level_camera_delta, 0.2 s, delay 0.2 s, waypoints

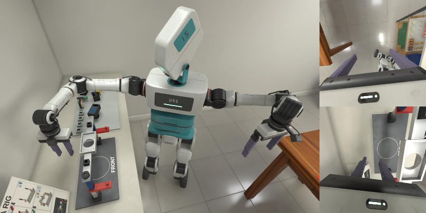R -445 766 480, 0 100 1, 100 0 6, 48. L 471 640 438, 0 100 0, -95 0 -30, 128. Base. Camera 989, 3 67 74, 100 -4 0

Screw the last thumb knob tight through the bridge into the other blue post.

R452544542500410500500 L500500500 B500500500
